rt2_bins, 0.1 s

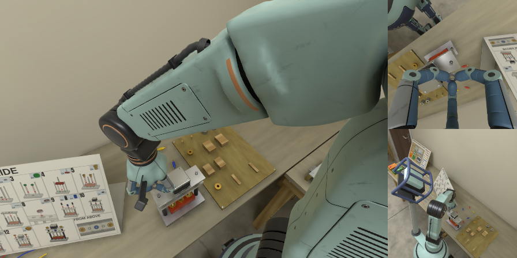R 279 135 223, 0 -1 -100, 86 50 0, 14, tips 0 -15 132, 13 8 132, -12 7 132. Base. Camera 37 166 697, 56 -37 -74, -55 -84 0

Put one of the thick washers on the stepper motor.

0 127 128 123 128 128 128 255 128 128 128 128 128 128 128 128 128 128 128 128
